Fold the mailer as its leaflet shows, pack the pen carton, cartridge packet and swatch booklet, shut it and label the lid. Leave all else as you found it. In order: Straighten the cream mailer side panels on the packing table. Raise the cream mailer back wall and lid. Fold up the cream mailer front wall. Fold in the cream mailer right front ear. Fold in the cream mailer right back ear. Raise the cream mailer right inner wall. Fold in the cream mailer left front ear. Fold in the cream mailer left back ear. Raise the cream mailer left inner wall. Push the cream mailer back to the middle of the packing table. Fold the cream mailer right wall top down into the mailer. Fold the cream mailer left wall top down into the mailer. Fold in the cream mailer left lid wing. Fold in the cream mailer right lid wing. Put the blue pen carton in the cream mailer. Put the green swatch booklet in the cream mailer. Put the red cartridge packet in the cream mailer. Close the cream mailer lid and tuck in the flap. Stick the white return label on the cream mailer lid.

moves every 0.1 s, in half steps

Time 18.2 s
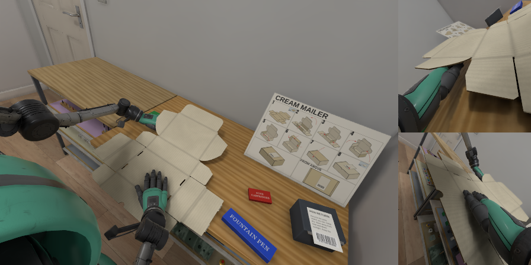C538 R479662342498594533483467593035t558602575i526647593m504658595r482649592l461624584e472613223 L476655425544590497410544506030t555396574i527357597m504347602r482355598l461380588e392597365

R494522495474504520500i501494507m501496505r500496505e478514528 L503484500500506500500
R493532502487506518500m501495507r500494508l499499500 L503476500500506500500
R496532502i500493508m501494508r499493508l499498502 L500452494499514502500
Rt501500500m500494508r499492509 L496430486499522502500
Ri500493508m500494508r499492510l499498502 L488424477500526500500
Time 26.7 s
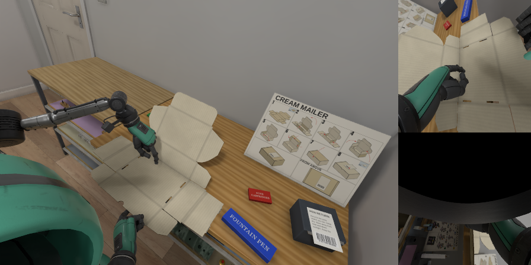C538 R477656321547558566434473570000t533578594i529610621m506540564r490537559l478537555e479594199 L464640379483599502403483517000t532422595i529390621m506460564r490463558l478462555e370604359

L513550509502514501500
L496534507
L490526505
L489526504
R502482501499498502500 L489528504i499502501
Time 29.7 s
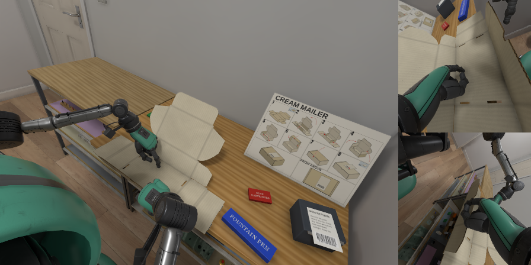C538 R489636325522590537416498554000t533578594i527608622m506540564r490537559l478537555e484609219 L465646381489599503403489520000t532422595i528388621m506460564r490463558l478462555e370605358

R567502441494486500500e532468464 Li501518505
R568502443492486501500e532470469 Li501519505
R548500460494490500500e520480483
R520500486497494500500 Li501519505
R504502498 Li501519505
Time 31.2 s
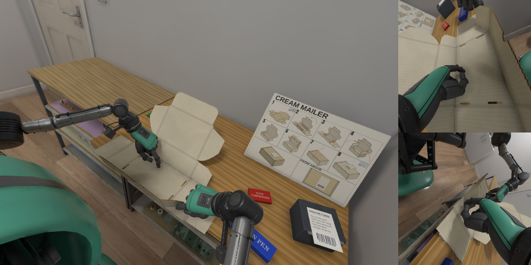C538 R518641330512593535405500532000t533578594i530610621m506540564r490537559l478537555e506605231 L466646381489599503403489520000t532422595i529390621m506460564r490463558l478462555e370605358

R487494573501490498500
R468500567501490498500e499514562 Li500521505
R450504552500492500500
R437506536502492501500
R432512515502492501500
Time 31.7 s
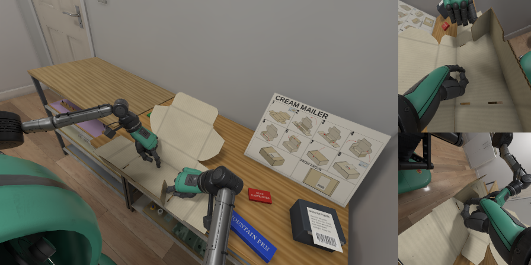C538 R506642344509593536403500524000t533578594i529608622m506540564r490537559l478537555e507608245 L466646381489599503403489520000t532422595i529390621m506460564r490463558l478462555e370605358

R433516498500492500500i499502499
R446504501492504506500
R461482517483522514500i500503499
R480450517476534519500 Li500522506
R490424502474536520500
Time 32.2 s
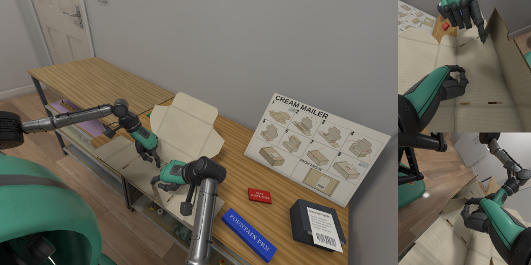C538 R495638345504597525407495536000t533578594i528611621m506540564r490537559l478537555e504610249 L466646381489599502403489520000t532422595i529390621m506460564r490463558l478462555e370605358

R503414487474536520500i501500500e506498518
R515416476474538520500i501499500e508496515 Li500520505
R540442466474538520500e513494501 Li500522505
R568476456473536519500i500499500
R583498450473534519500 Li500521504
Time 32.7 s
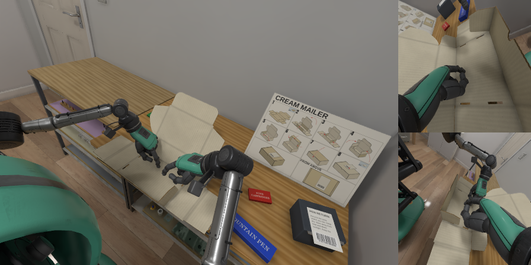C538 R503621336491600502426492567000t533578594i529610621m506540564r490537559l478537555e507609250 L466646381489599502403489520000t532422595i529390622m506460564r490463558l478462555e370605358

R586502450476534519500
R586502450476534519500e530474465
R585502452476534519500e536468465 Li500520504
R583512472479532518500
R578528499482528521500
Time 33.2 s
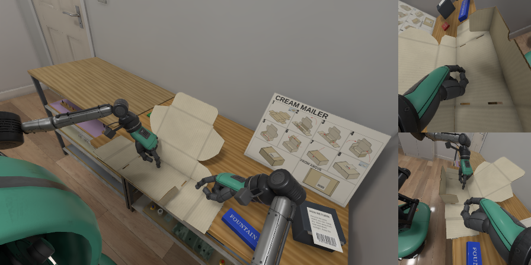C538 R527623323468594486454498589000t533578594i529610621m506540564r490537559l478537555e514602242 L466646380489599503403489520000t532422595i529390621m506460564r490463558l478462555e370605358

R573542526483526522500
R565550544489522522500
R562554551492520522500
R560556553490520521500
R541540538494514513500
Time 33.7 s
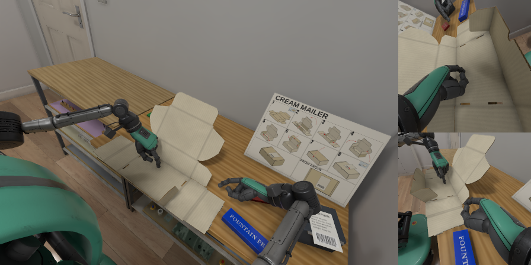C538 R543636334445582485473500596000t533578594i529610621m506540564r490537559l478537555e519598260 L466646381489599503403489520000t532422595i529390621m506460564r490463558l478462555e370605358

R515516519
hold
hold
Li500520505
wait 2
R500502503
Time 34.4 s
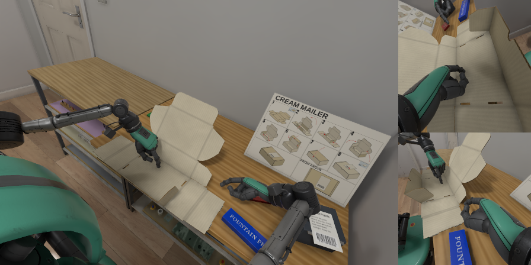C538 R544637335445582486474500597000t533578594i529610621m506540564r490537559l478537555e520597263 L466646381489599502403489520000t532422595i529390621m506460564r490463558l478462555e370605358

hold
R500500503
hold
hold
R491526532499506504500
R480552562498512509500
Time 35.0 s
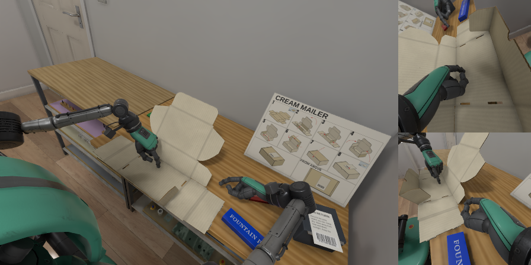C538 R543639338444581486476500597000t533578594i529610621m506540564r490537559l478537555e520597265 L466646380489599503403489520000t532422595i529390621m506460564r490463558l478462555e370605358

R467552569498510509500
R459538560499506504500
R454518534500506500500
R452498506501508496500
R453482478502508494500
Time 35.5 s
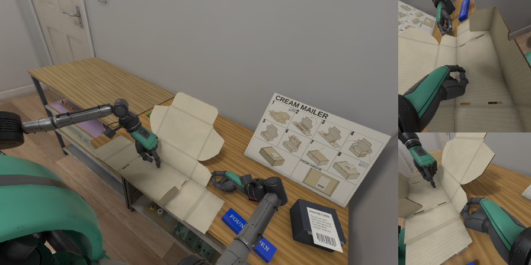C538 R531647349441580491484500599000t533578594i529610621m506540564r490537559l478537555e514601269 L466646381489599502403489520000t532422595i529390621m506460564r490463558l478462555e370605358

R453472459501510496500
R445476460500510494500
R433482471500510494500
R424488490501510496500i501499501
R423496507501510496500
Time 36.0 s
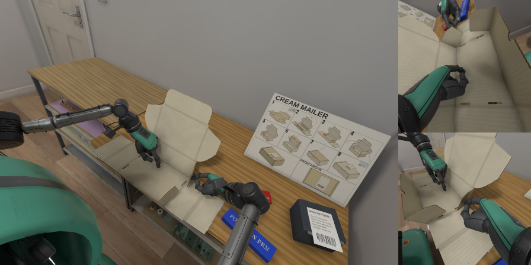C538 R515641342445584497495500600000t533578594i528611621m506540564r490537559l478537555e504610249 L466646381489599502403489520000t532422595i529390621m506460564r490463558l478462555e370605358

R430502526501508496500
R439508542501508496500i502499500
R456518554500510494500
R468524555501510493500
R464504532505502485500i501502499
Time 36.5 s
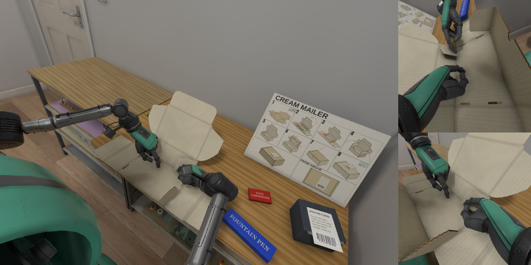C538 R502645353450587502503499600000t533578594i530608622m506540564r490537559l478537555e496614251 L466646381489599502403489520000t532422595i529390621m506460564r490463558l478462555e370605358

R457476507510494477500
R466442497511490472500i500502500
R484416497510490474500i499501500
R501404496511490475500e520490501
R512410486512490474500i499499500
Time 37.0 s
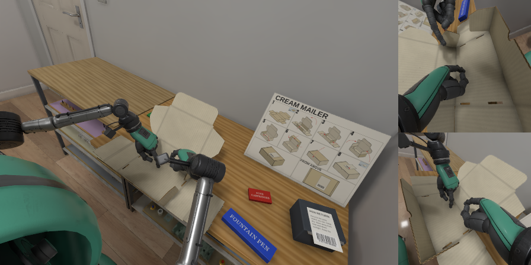C538 R497626352473596509493489599000t533578594i529610621m506540564r490537559l478537555e498613248 L466646381489599502403489520000t532422595i529390621m506460564r490463558l478462555e370605358

R534442461511490472500
R554476435510490474500
R563496422510490477500e507480413
R564504420510490477500e495478411
R563506422510490477500e485476413
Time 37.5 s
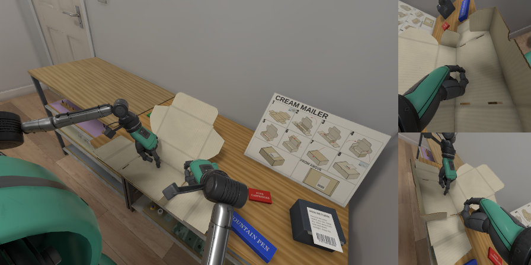C538 R511621336494598517482482597000t533578594i529610621m506540564r490537559l478537555e501608231 L466646381489599502403489520000t532422595i529390621m506460564r490463558l478462555e370605358

R563506422511490475500e477474417
R561510421512490474500e465476422
R558518421515486471500e450480430 Li500520504
R550536427523482464500
R542552433530478460500
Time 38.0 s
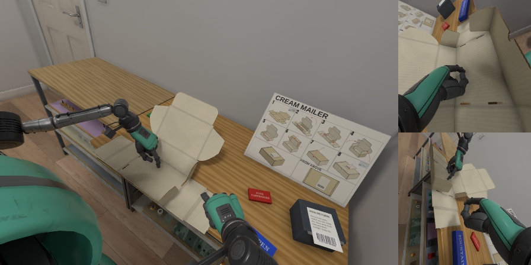C538 R529626313520591536462474589000t533578594i529610621m506540564r490537559l478537555e488602210 L466646381489599502403489520000t532422595i529390621m506460564r490463558l478462555e370605358

R538558435532476457500
R537558439532476457500
R536558441532476457500
R533552447531476458500 Li500520505
R519530469519484472500
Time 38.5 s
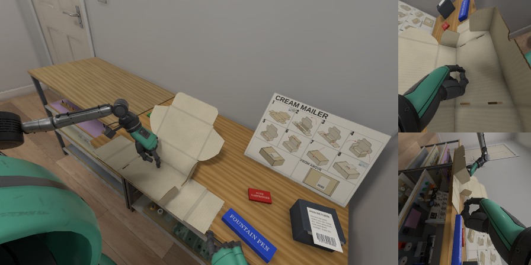C538 R539640297539564566434470568000t533578594i529610621m506540564r490537559l478537555e471603207 L466646381489599503403489520000t532422595i529390621m506460564r490463558l478462555e370605358

R507510492
hold
hold
R494532500502498494500
R490566502504498490500
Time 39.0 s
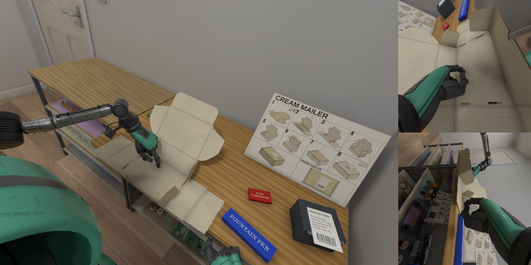C538 R538645297541561568431472566000t533578594i529610621m506540564r490537559l478537555e469605209 L466646381489599503403489520000t532422595i529390621m506460564r490463558l478462555e370605358

R489572512501498496500
R492558525497496503500
R490536536495494506500
R489514543493494508500
R489486540495494509500
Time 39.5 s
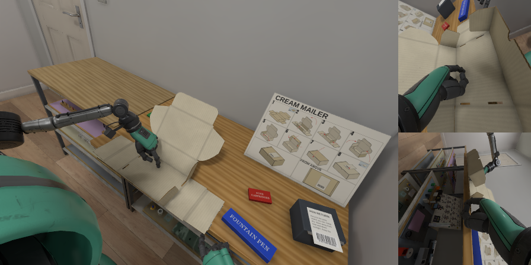C538 R536656304536563569429471564000t533578594i529610621m506540564r490537559l478537555e471609215 L466646381489599503403489520000t532422595i529390621m506460564r490463558l478462555e370605358

R489462531495494509500
R491444519495494509500
R493434515495494509500
R488432516496494507500
R480436520496494507500i499501500
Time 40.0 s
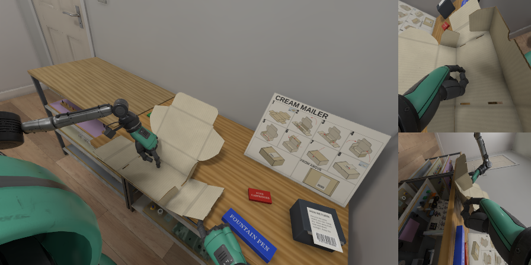C538 R532640310527569567428468561000t533578594i530609621m506540564r490537559l478537555e477606212 L466646381489599503403489520000t532422595i529390621m506460564r490463558l478462555e370605358

R473442525492494509500
R467446529489492512500i498501500
R461450535483490517500
R459458538476488522500 Li500521505
R455466540473486525500i499501499
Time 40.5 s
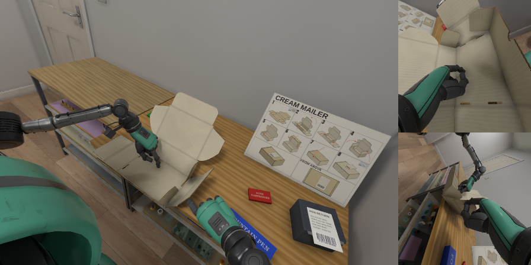C538 R522627319510582557427467559000t533578594i528609622m506540564r490537559l478537555e489603212 L466646381489599503403489520000t532422595i529390621m506460564r490463558l478462555e370605358

R452472543471486525500
R449478543469486526500
R457488537472488523500
R508506507488488514500
R563522473502490504500i501502499
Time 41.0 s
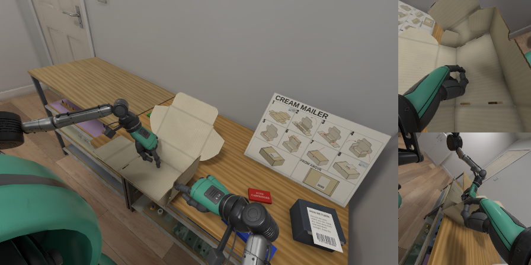C538 R513624325489591539426466558000t533578594i528609621m506540564r490537559l478537555e506600221 L466646381489599502403489520000t532422595i529390621m506460564r490463558l478462555e370605358

R586542459506492502500 Li499520505
R585554460503494503500
R580552466497494503500i501501500
R575536475492496503500i500500501
R556490493486502504500i500499501
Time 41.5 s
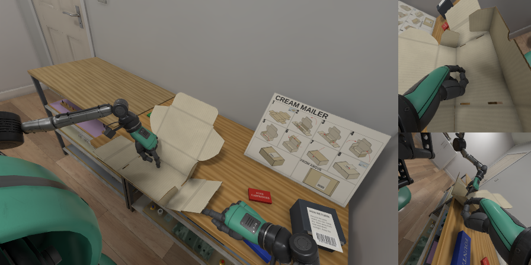C538 R535636315483591539424463553000t533578594i529611621m506540564r490537559l478537555e511599225 L466646380489599502403489520000t532422595i529390622m506460564r490463558l478462555e370605358

R531444511480512501500 Li500520505
R492430527471524496500
R457438540466534494500
R437444548464538493500
R430448553467536492500
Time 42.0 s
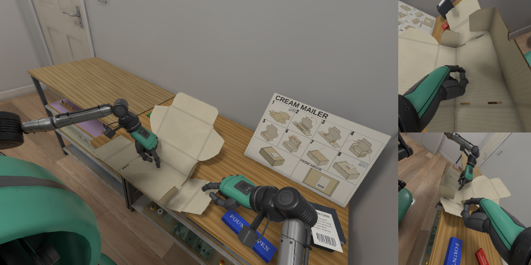C538 R531620322492598516438483577000t533578594i529610622m506540564r490537559l478537555e518592225 L465646380489599503403489520000t532422595i529390622m506460564r490463558l478462555e370605358

R423466561474522490500
R415486567478506489500 Li500520504
R413498570481498489500
R413500570484494488500
R413502570485494490500
